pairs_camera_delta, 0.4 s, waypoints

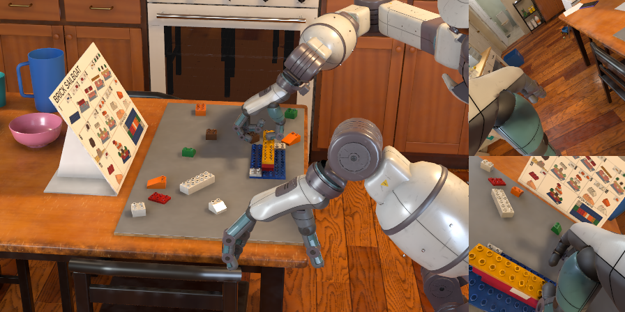R 70 -40 2096, 0 90 44, -100 -2 5, 20, tips 22 32 128, 25 89 135, 9 55 92. L 69 172 1293, -1 89 45, 100 4 -5, 119, tips 21 13 152, 30 -130 154, 6 -130 154. Base. Camera 969, 1 -89 -45

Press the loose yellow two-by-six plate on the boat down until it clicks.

R: position x=-1 y=+9 z=+6 rotation rx=+0.2 ry=-0.2 rz=+0.5 grip=+8 thumb thumb_x=+5 thumb_y=-9 thumb_z=+10 index index_x=+0 index_y=+0 index_z=+0 middle middle_x=+0 middle_y=+0 middle_z=-1 | L: position x=-3 y=+1 z=+1 rotation rx=+0.0 ry=+0.0 rz=-0.1 | base forward=+0 left=+0 turn_left=+0.0
